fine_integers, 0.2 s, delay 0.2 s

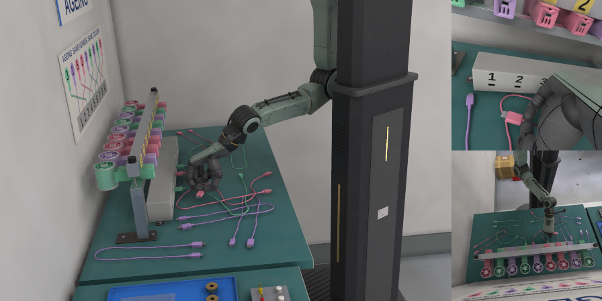R 115 470 28, -20 26 -95, 82 57 -2, 0, tips 22 45 128, 25 64 130, 8 53 82, -13 50 73. Base. Camera -1086 1090 713, 80 -47 -38, -53 -84 -7
11550,46991,2831,-13141,-25103,-1961,0,2231,4522,12797,2496,6447,13014,798,5254,8208,-1347,4980,7319,0,0,0

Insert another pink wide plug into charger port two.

11619,48099,3001,-18836,-21670,-2948,0,2264,4737,12702,2520,6180,12869,793,5257,8167,-1345,4978,7329,10,0,1
